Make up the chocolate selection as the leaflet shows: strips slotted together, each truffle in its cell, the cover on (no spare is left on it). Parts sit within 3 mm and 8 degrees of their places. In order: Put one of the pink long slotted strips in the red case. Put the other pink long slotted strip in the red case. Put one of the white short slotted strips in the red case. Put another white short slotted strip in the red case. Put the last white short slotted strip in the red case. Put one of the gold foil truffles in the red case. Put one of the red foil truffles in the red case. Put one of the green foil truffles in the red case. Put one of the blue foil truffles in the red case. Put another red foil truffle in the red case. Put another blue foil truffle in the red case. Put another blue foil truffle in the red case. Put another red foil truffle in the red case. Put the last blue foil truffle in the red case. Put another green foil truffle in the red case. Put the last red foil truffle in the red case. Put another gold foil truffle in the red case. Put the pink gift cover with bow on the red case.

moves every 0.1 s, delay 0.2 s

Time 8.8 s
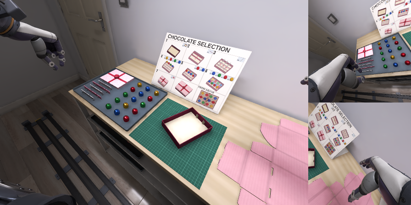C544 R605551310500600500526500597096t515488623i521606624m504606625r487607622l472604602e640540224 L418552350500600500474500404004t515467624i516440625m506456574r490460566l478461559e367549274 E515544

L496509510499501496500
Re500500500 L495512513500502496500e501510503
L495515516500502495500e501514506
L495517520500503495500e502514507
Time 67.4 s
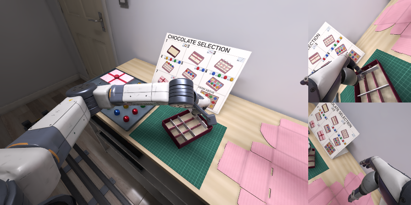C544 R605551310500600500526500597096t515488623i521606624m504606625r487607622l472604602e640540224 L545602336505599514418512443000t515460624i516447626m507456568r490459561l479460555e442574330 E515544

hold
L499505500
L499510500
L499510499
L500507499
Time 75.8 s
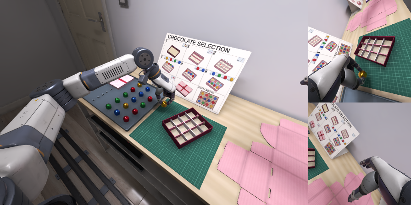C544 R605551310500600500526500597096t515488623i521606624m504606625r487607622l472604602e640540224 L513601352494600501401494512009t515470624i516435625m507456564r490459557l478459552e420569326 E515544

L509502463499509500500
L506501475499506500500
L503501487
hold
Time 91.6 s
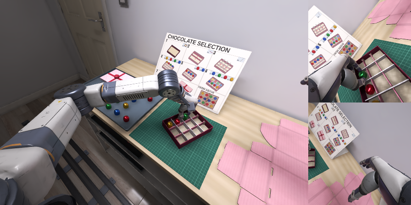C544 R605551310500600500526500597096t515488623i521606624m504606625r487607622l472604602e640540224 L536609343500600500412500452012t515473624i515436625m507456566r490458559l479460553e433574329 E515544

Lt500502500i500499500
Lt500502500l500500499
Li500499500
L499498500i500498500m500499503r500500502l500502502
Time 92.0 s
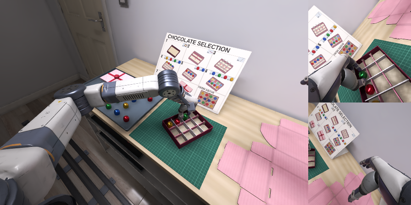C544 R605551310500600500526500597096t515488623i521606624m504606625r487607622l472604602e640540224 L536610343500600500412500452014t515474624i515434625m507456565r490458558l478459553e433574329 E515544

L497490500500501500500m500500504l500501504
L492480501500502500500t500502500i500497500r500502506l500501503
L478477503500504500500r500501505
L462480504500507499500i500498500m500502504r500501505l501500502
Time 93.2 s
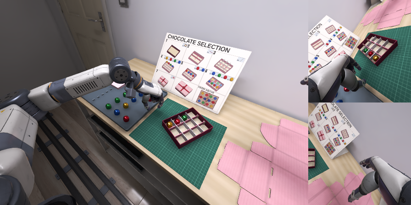C544 R605551310500600500526500597096t515488623i521606624m504606625r487607622l472604602e640540224 L497602347504600500403504477018t515477624i515430626m507457574r490459566l478460559e399570315 E515544

L444504507500512498500
L445503506501512499500
L446504505501511499500
L451503505501509499500
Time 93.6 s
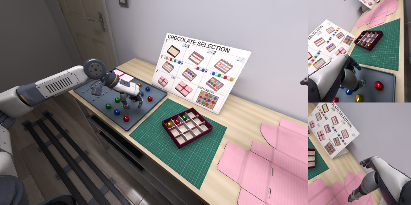C544 R605551310500600500526500597096t515488623i521606624m504606625r487607622l472604602e640540224 L475603350508600500401508492018t515477624i515430626m507457574r490460566l479461560e384567303 E515544

L462503504500507499500
L475502503500505499500
L488501502500503500500
L496500501
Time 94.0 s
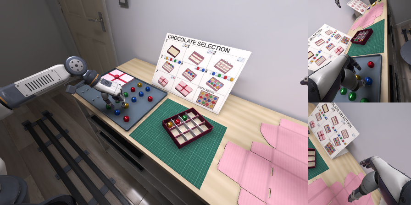C544 R605551310500600500526500597096t515488623i521606624m504606625r487607622l472604602e640540224 L457604351510600500401510504018t515477624i515430626m507457574r490460566l479461560e377564294 E515544

hold
hold
hold
L500507500
L500513500
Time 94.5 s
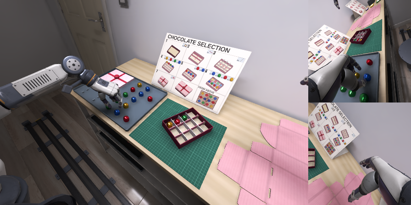C544 R605551310500600500526500597096t515488623i521606624m504606625r487607622l472604602e640540224 L455604352509600500401509505018t515477624i515430626m507457574r490460566l479461560e377564293 E515544

L500516500499500500500
L500515500
L500513500
L500511500
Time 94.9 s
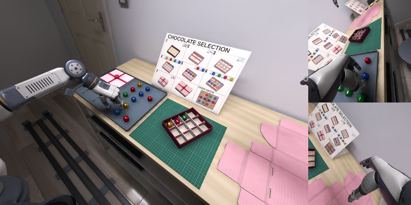C544 R605551310500600500526500597096t515488623i521606624m504606625r487607622l472604602e640540224 L455609352509600499401509505018t515477624i515430626m507457574r490460566l479461560e377565293 E515544

hold
hold
L499500500
Lt500495500i500506500
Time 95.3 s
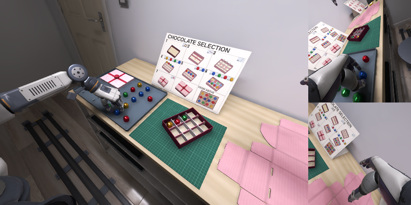C544 R605551310500600500526500597096t515488623i521606624m504606625r487607622l472604602e640540224 L455613352509600499401509505018t515477624i515430626m507457574r490460566l479461560e377566293 E515544

hold
Li500506500
Lt500499500i500504500
Lt501495499i501506498l500500499
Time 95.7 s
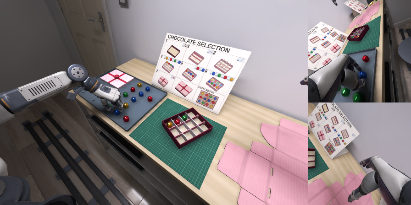C544 R605551310500600500526500597096t515488623i521606624m504606625r487607622l472604602e640540224 L455613352509600499401509505013t515473624i515434626m507457574r490460566l479461560e377566293 E515544

Lt501490497i502511496m500500497r500500497l500500498
Lt501485496i502514495l501500497
Lm500500497r500500497
L501495500m500500497r500500497l501499497
L501485500m500500497r500500497
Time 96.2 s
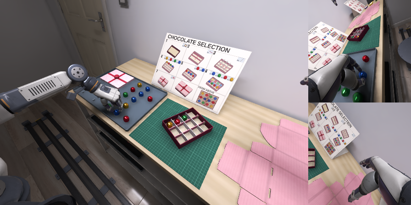C544 R605551310500600500526500597096t515488623i521606624m504606625r487607622l472604602e640540224 L455613352509600499401509505011t515472624i516437625m507456572r490460564l479461557e377566293 E515544

L509476499500497500500i502512497m500500497l500500498
L520472498500491500500m500500497r500500497l500500498
L533475498500486501500
L540483498500483501500m500500497r500499497l500499498e508496513
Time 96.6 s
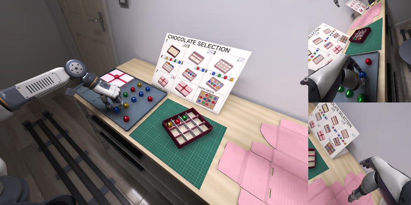C544 R605551310500600500526500597096t515488623i521606624m504606625r487607622l472604602e640540224 L457606351509600499400509503010t515472624i515437625m507456568r490460561l479461555e377565293 E515544

L544492497500482501500e512501516
L545498497500481501500m500500497l500499498e514503518
L545501497500481500500m500499498r499499498
L545501497500480500500
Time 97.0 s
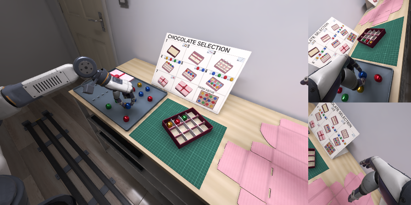C544 R605551310500600500526500597096t515488623i521606624m504606625r487607622l472604602e640540224 L473600351507600501402508480010t515472624i516437625m507456565r490459558l479460552e380565298 E515544

L545501497500480500500
L545501496500481500500m500499499r500498499l500499500
L545501497500481500500
L545501497501480500500
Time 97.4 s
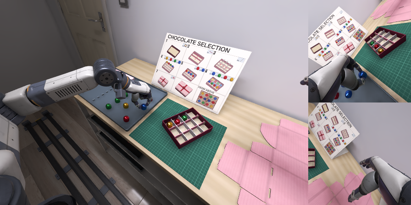C544 R605551310500600500526500597096t515488623i521606624m504606625r487607622l472604602e640540224 L491601350506600503411507454011t515472624i516437625m507455563r490458556l479459551e389567307 E515544

L545501497501480499500
L545501497501480499500
L545501497501480500500
L545501497501481500500e557504522
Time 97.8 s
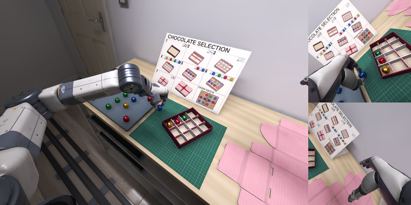C544 R605551310500600500526500597096t515488623i521606624m504606625r487607622l472604602e640540224 L509601348506600505427508432011t515472624i516437625m507455562r490457556l478458551e405572319 E515544

L545502497501481500500
L545502497501481500500
L544501497501481499500
L542502497501482499500
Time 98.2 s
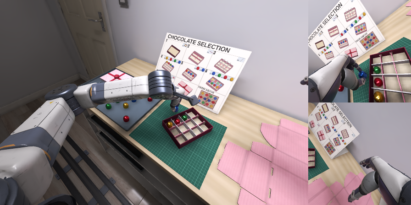C544 R605551310500600500526500597096t515488623i521606624m504606625r487607622l472604602e640540224 L529602347504600507450508414011t515472624i516437625m507455562r490457556l478458551e433574329 E515544

L535501497501485500500
L526501498500489500500
L515500499500494500500
Le508497500
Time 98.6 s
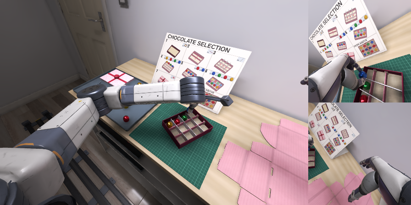C544 R605551310500600500526500597096t515488623i521606624m504606625r487607622l472604602e640540224 L542602347503600509468509406011t515472624i516437625m507455562r490457556l478458551e450575330 E515544

L501500500501499500500
R500500500
hold
hold
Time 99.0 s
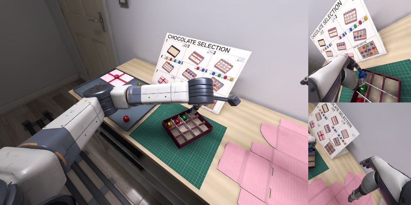C544 R605551310500600500526500597096t515488623i521606624m504606625r487607622l472604602e640540224 L545602346502600509472510404011t515472624i516437625m507455562r490457556l478458551e456575330 E515544

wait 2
L499506501
L499513501
L499515501499501500500
L499513500
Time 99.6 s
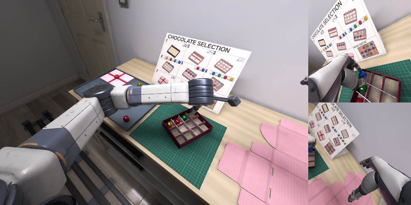C544 R606551310500600500526500597096t515488623i521606624m504606625r487607622l472604602e640540224 L545603347503600509472510405011t515472624i516437625m507455562r490457556l478458551e455575329 E515544

L499511500
L500510500
hold
L500503500t501490497i501509497
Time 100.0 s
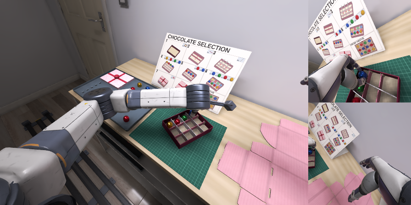C544 R606551310500600500526500597096t515488623i521606624m504606625r487607622l472604602e640540224 L544608347502600508471509405011t515472624i516437625m507455562r490457556l478458551e454578329 E515544

Lt501497499i500503499
Lt500502500i500499500
Lt500504500i500498500
hold
